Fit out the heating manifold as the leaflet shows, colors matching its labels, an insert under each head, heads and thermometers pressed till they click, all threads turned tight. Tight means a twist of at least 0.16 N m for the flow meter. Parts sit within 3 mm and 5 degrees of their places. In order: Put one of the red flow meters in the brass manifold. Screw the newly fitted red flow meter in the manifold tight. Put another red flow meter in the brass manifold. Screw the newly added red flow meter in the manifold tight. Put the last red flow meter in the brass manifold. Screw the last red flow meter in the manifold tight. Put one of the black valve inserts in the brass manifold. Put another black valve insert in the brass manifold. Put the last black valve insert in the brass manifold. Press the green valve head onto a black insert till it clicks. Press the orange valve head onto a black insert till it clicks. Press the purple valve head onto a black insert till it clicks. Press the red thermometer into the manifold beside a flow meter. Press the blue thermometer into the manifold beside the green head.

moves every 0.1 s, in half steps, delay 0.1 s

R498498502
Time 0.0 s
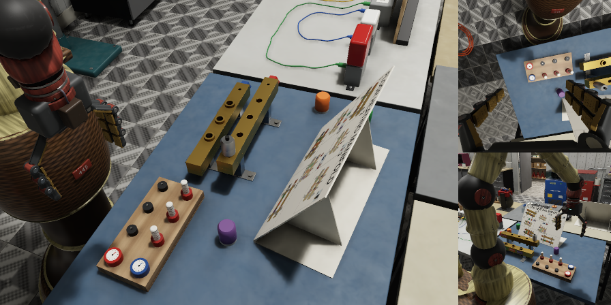C547 R426640370499600501554500584132e367513435

B500503500
B499511500
R500496502 B498523500
B498535500
B498545500
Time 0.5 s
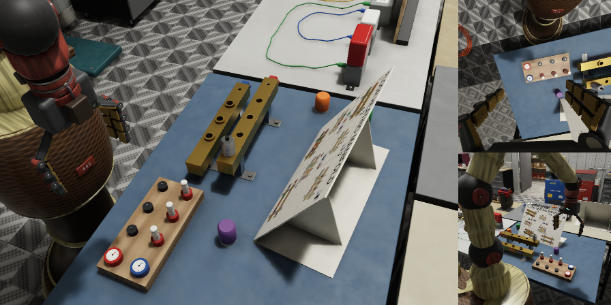C547 R428640374500600501555499584132e370513439

B497553500
B496558500
B496561500
B496561500
B497559500
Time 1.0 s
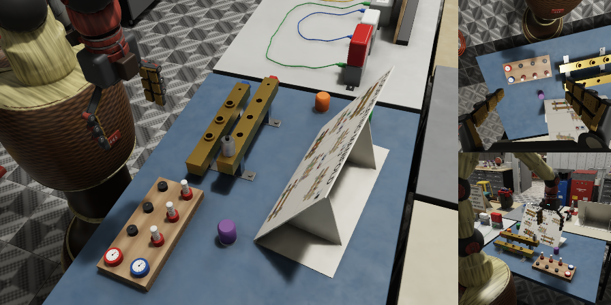C547 R443640399499600501555500584132e383513462

B497555500
B497548500
B497539500
B498527500
B499515500
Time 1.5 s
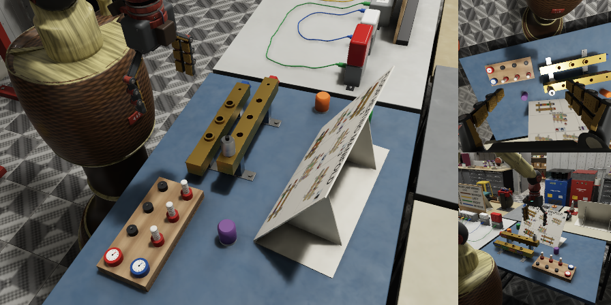C547 R455640421499600500555500584132e396513485

hold
hold
hold
hold
hold
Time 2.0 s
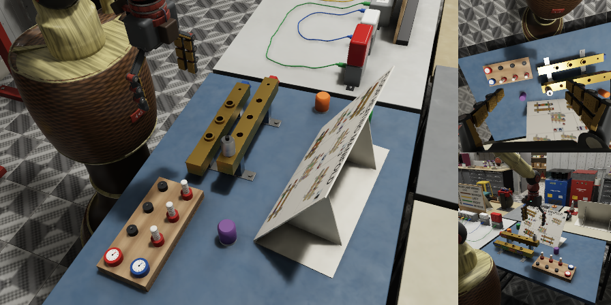C547 R456640422499600501555500584132e398513488

hold
hold
hold
R496510496500498500460
R497528490500496500460
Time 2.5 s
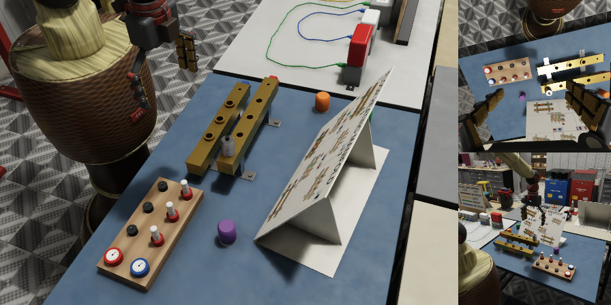C547 R456640423499600501554500584132e398513488

R498556478500492500460
R499576468500490498500
R497592464498488498500
R497596464498488498460
R497598466498488500460
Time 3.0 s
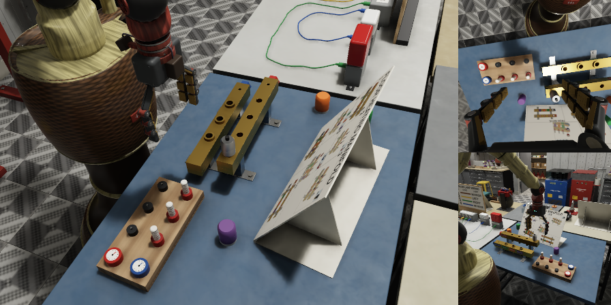C547 R456658416499600501547499588116e405519478

R497598468498490500460
R498594474496492498460
R498584480496494498460
R497566488496498498460
R498548494498500498462
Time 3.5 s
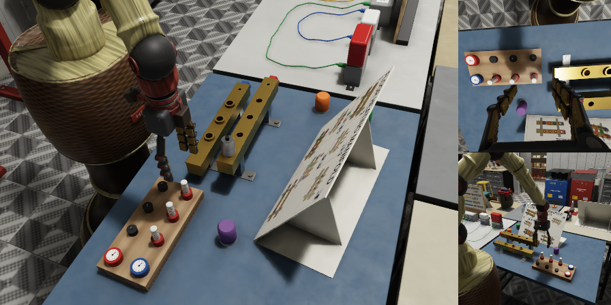C547 R456680409499600501541499591082e415531462

R498530500
R498518502
R500508500
hold
hold
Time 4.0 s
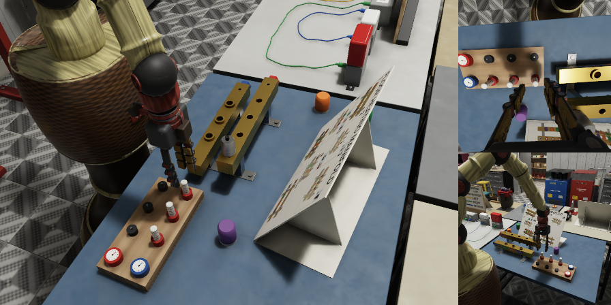C547 R456689408500600500541499591044e418535458

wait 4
R498494504
hold
hold
hold
R500510502
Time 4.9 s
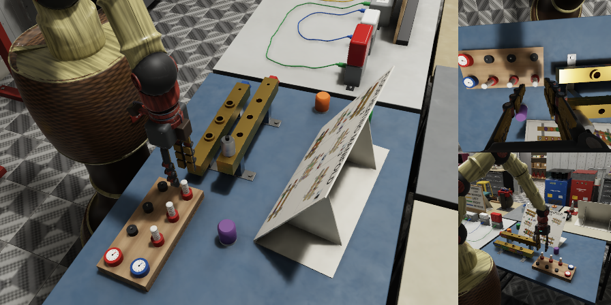C547 R455689408500600500541500591044e417535458

R502526504
R502550506
R500564504500498500500
R498562504
R498546502498500500500
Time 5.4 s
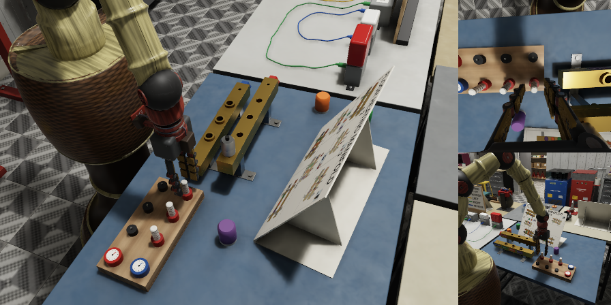C547 R456700409500600501541499591044e421541454

R498528502
R498518504
R500508502
hold
hold
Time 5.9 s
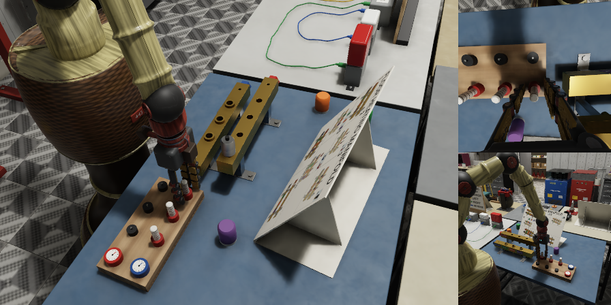C547 R456707409500600500541500591044e424546450

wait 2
R498498502500500500460
R498498502500500500460
R498498502500500500460
hold
R500496502
R500496502500500500460
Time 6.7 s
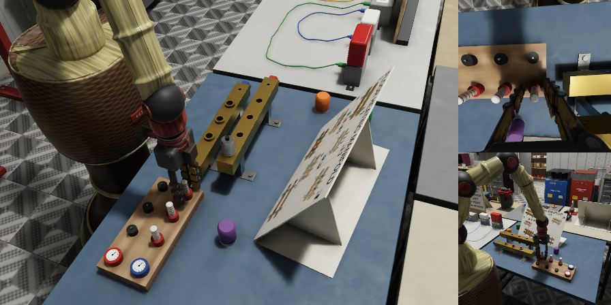C547 R456707409500600500541500591042e424546450

R500496502500500500464
hold
hold
hold
hold
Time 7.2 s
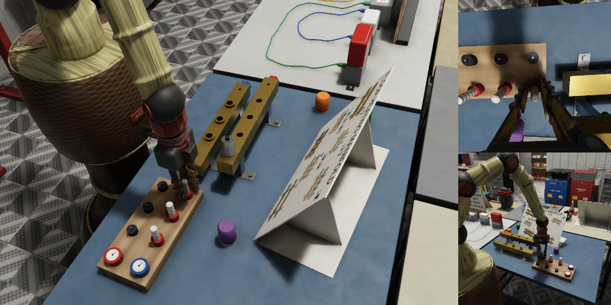C547 R456707409500600500541500591027e424546450

hold
R498488502
R498470502
R501446508
R508426521
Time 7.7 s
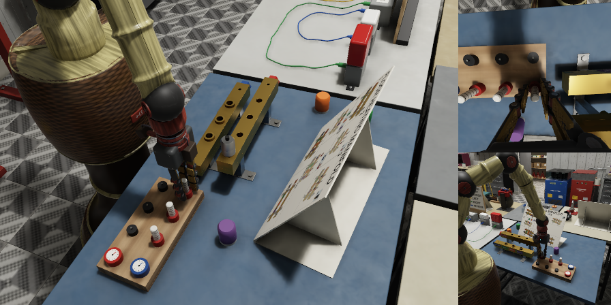C547 R456705409500600500541500591026e423545451

R518418546
R530422571
R543436590502498500500
R552446599
R556456601502498500500
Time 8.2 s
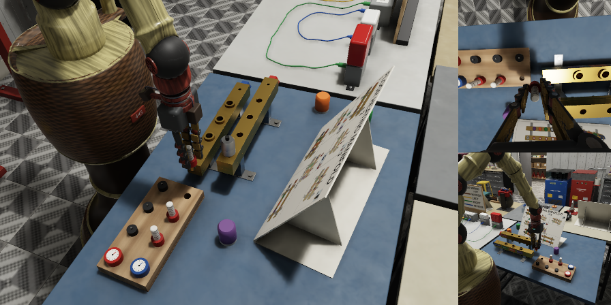C547 R462687421500600499541501591026e420532466

R560462599
R564468598
R568470596
R573472594
R575472592504498498500
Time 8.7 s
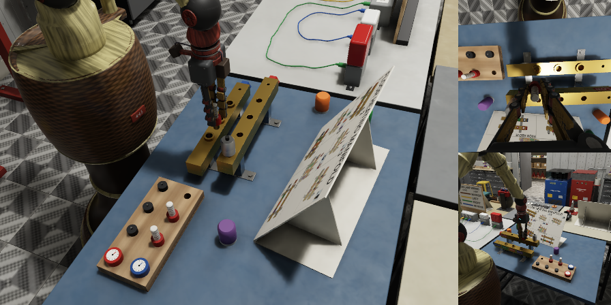C547 R478678446499600499540501592026e422526482

R577476587
R578482581
R573490570
R562498557
R541506537
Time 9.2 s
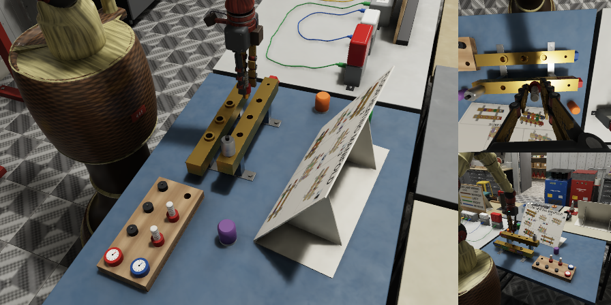C547 R497673467499600500539501592026e430527492

R520514520
R505514506
hold
R498500500500498500500
hold
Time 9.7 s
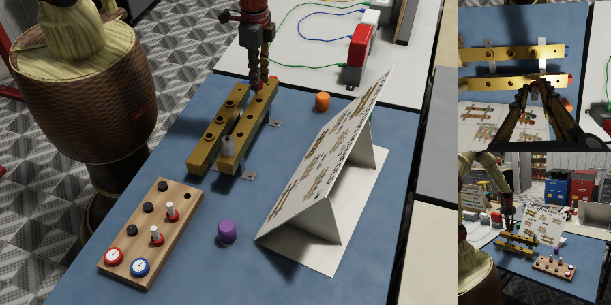C547 R503676472500600501539500592026e434529493

hold
hold
hold
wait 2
R494496498
hold
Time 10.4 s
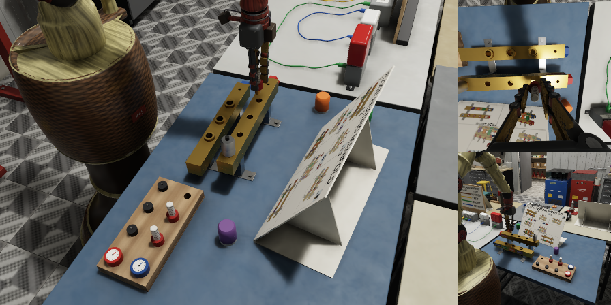C547 R503676473499600500538500592026e435530493

hold
hold
R498504494
R501512490
R501516490
R498512494
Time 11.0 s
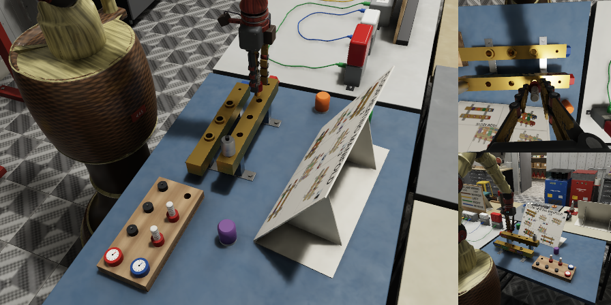C547 R503678471499600500538500592026e436530492

R498504498
hold
R496496502
hold
hold
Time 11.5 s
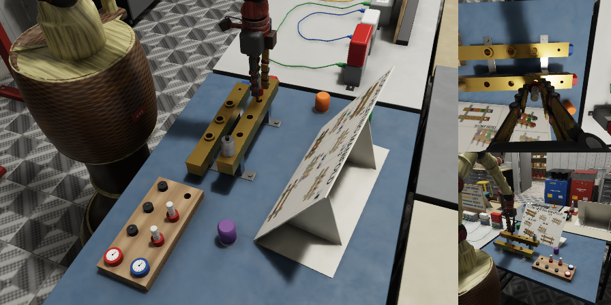C547 R503680471499600500538500592026e437531492

hold
R498498500
R500500502
R500502502
R498506500
R496508500
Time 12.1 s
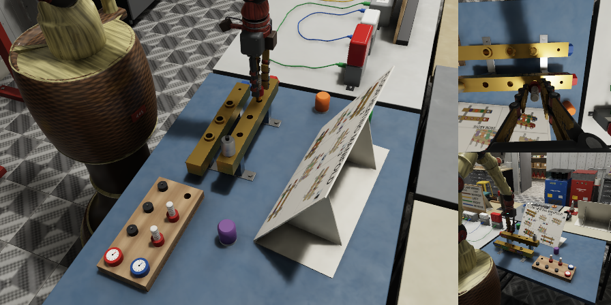C547 R504681471499600500538500592026e437532492

R496508500
R498508500
R496510500
R496510500
R496508500
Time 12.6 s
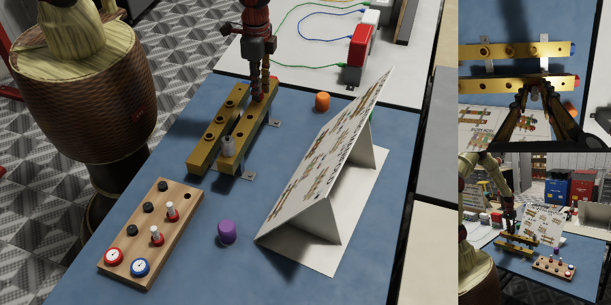C547 R504684471499600500538500592026e439533491

R496506500
hold
hold
R496498500500544500500
R496498502500590500500
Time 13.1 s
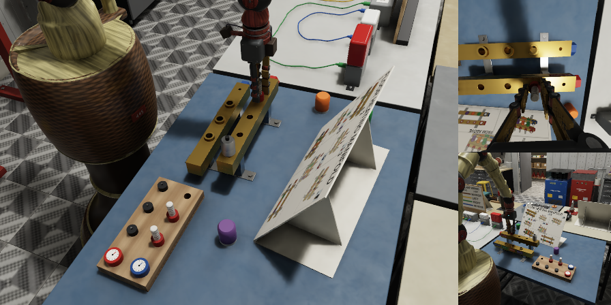C547 R504685471500600500540500592026e440534491

R496498502500612500500
R498498502502612500500
R498498502502612500500
R498498502500612500500
R498498502500612500500
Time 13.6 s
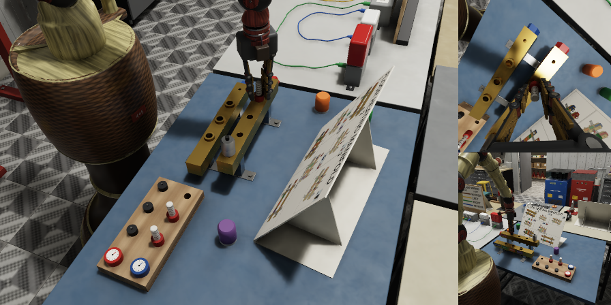C547 R504685471499600500598501518026e440534491

R498500502502612500500
R498500500502612500500
R500498500500614500500
R500498500500614500500
R500498500502612500500
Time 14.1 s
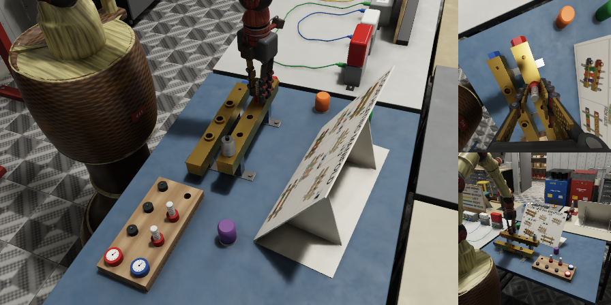C547 R504685471499600500569501427026e440535491

R500498500500612500500
R500498498500606500500
R500498500500568498500
R498498500500528498500
hold
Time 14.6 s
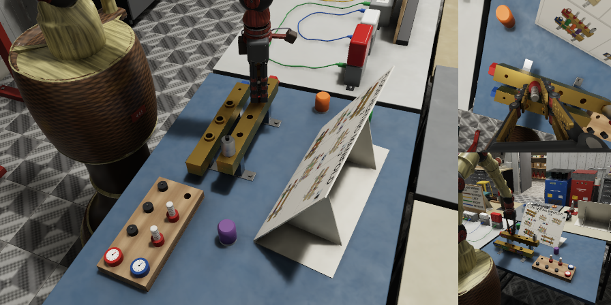C547 R504685471499600500496500400026e440535491

hold
R498496500500500500500
hold
hold
hold
R498496500500500500513
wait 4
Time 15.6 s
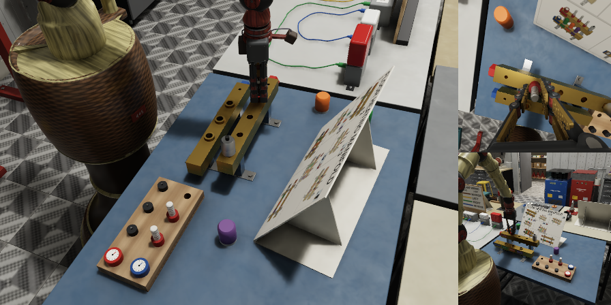C547 R504685471499600500495500400027e440535491

hold
hold
hold
R496498500500496498500
R496498500500464498500
